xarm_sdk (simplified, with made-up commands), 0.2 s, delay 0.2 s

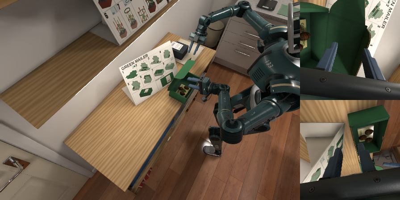R 508 -150 1053, 13 49 -86, -96 27 1, 31. L 466 117 1041, 90 -29 -34, 33 -9 94, 48. Base. Camera 496 814 1863, 17 -50 -85, -95 -32 0
right.set_servo_cartesian([508.5, -150.2, 1052.8, 179.1, 30.3, -106.2])
right.set_gripper_position(238)
left.set_servo_cartesian([466.0, 116.7, 1040.6, 109.7, 0.9, 72.3])
left.set_gripper_position(372)
base.move(0.0, 0.0, 0.0)

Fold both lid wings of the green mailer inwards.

right.set_servo_cartesian([508.3, -150.1, 1052.6, 179.2, 30.3, -106.2])
left.set_servo_cartesian([487.2, 164.1, 1053.7, 127.8, 6.6, 67.6])
left.set_gripper_position(326)
base.move(0.0, 0.2, 0.0)
